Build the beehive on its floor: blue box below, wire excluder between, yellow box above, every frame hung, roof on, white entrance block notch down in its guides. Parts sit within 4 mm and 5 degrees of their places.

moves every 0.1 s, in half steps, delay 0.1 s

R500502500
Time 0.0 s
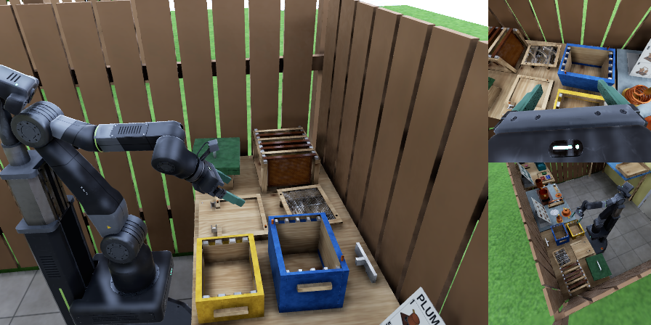C531 R490649458569568525534500406110e360596467

R504502500496494501500
R513502499491486505500
R524512501485474512500
R533526502478464515500
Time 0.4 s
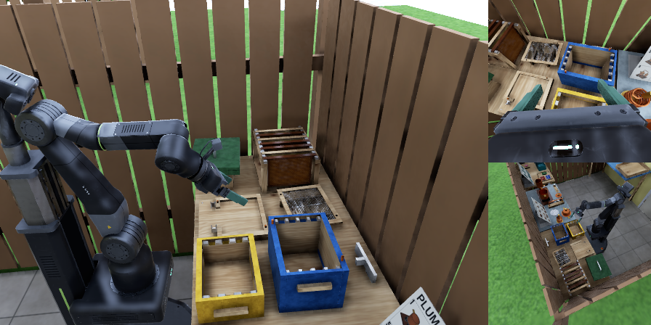C531 R493650458563572528545496411110e367594467

R539538500472456517500
R539544500471454520500
R540546498473454519500
R540546498473454519460
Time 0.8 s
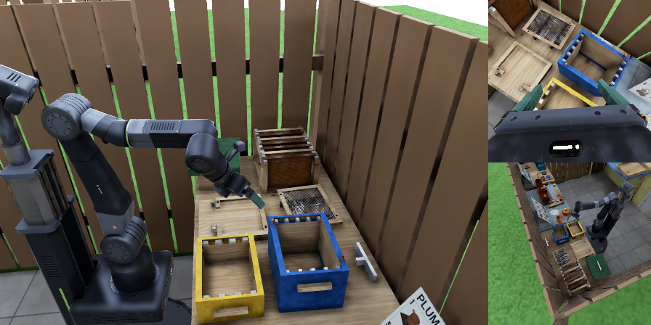C531 R501658458542586529573487433110e388589464

R540546498473454519460
R539546496471454520460
R538548494471454520466
R539548496473454519500
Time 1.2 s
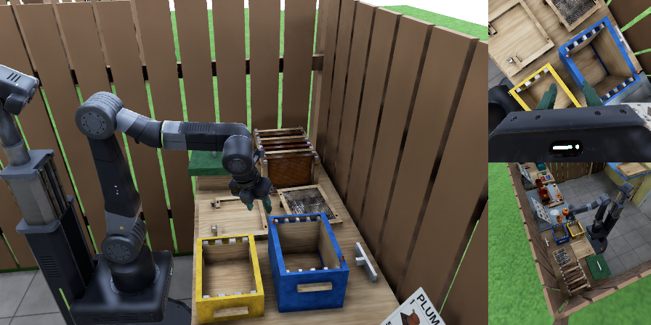C531 R510668457519596520593488466036e410590463

R538550494472454517500
R538552494472456517500
R532550494478462515500
R524544495483474511500
